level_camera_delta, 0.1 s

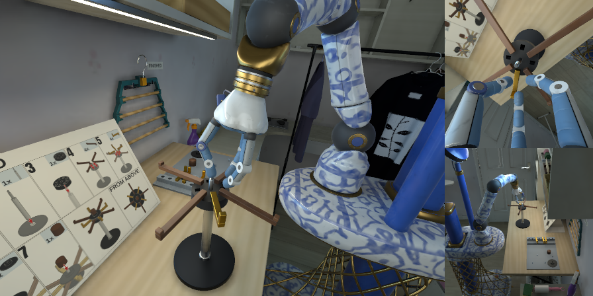R 21 196 320, -18 98 -9, 98 17 -11, 26, tips 0 -21 146, 20 11 147, -18 10 146. Base. Camera 1316, 4 41 91, 100 -9 0

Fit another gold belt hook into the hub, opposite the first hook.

R503494536489541504491t500501500i496499499m502499499 B500500500
